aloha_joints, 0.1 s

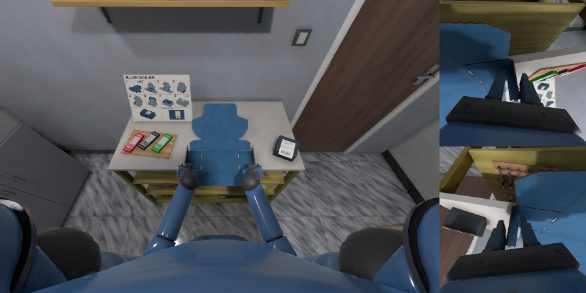R joints -17 -10 103 -32 -58 17, 513 -192 838, 67 -27 -69, 0 93 -37, 33. L joints -17 -9 103 -32 -59 17, 513 189 839, 67 27 -69, 0 93 37, 33. Torso joints 713. Base. Head 0 55. Camera 103 0 1628, 57 0 -82, 0 -100 0
[-0.297, -0.164, 1.790, -0.564, -1.023, 0.300, 0.35, -0.291, -0.168, 1.789, -0.566, -1.014, 0.298, 0.35, 0.713, 0.000, 0.000, 0.000, 0.000, 0.960]

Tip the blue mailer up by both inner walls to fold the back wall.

[-0.240, -0.178, 1.814, -0.481, -0.994, 0.246, 0.53, -0.237, -0.182, 1.816, -0.484, -0.989, 0.246, 0.53, 0.713, 0.000, 0.000, 0.000, 0.001, 0.960]
